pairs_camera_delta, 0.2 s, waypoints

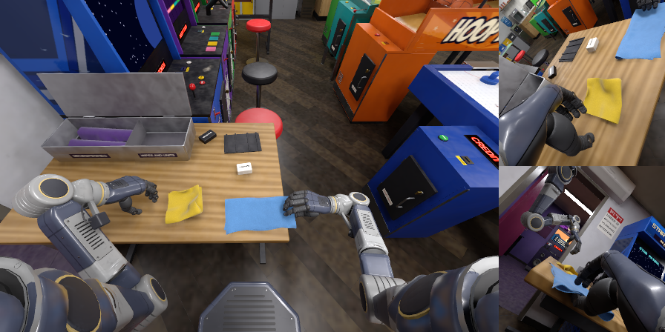R 139 166 668, -83 36 42, -56 -49 -67, 16, tips 15 31 125, 21 60 126, 4 63 126, -13 58 122, -28 61 109. L -316 118 582, 0 62 79, -57 65 -50, 35, tips 15 -22 124, 21 -72 125, 4 -72 125, -13 -72 121, -27 -74 109. Base. Head 0 52. Camera 644, 0 -61 -79

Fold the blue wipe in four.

R: position x=+1 y=+1 z=+3 grip=-11 thumb thumb_x=+0 thumb_y=+6 thumb_z=+0 index index_x=+0 index_y=-6 index_z=+0 middle middle_x=+0 middle_y=-6 middle_z=+0 ring ring_x=+0 ring_y=-6 ring_z=+0 little little_x=+0 little_y=-5 little_z=+0 | L: position x=+0 y=+0 z=+0 grip=+1 thumb thumb_x=+0 thumb_y=+0 thumb_z=+0 index index_x=+0 index_y=+0 index_z=+0 middle middle_x=+0 middle_y=+0 middle_z=+0 ring ring_x=+0 ring_y=+0 ring_z=+0 little little_x=+0 little_y=+0 little_z=+0 | base forward=+0 left=+0 turn_left=+0.0
